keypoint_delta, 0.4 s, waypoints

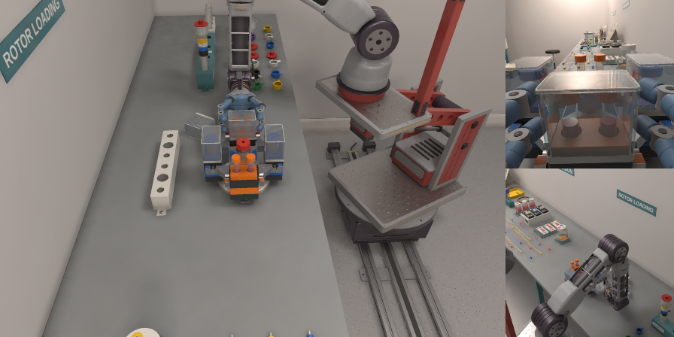R -31 652 897, 5 -1 -100, -100 1 -5, 82, tips 18 -50 146, 18 48 147, -18 48 147, -18 -48 147. Base. Camera 785, 0 68 73, 100 0 0

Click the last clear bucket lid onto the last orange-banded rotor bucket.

R500476500508499500492499500t500496500i500505500m500505500r500495500 B500501500
